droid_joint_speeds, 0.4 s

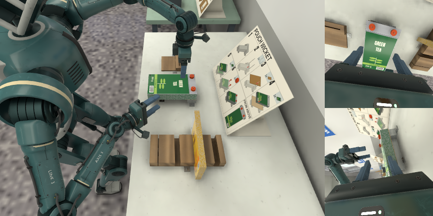R joints -5 46 -39 135 -32 -24 148, 394 -85 113, 82 57 -8, -3 -10 -99, 50. L joints 104 13 -102 73 105 -85 48, 527 37 177, 1 -1 -100, -17 -99 1, 86. Torso joints 381. Base. Camera 340 -590 762, 9 59 -80, 99 -16 -1

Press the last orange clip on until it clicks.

[0.00, 0.00, 0.00, 0.00, 0.00, 0.00, 0.00, 0.55, 0.00, 0.00, 0.00, 0.00, 0.01, 0.00, 0.00, 0.00, 0.000, 0.000, 0.000, 0.000]
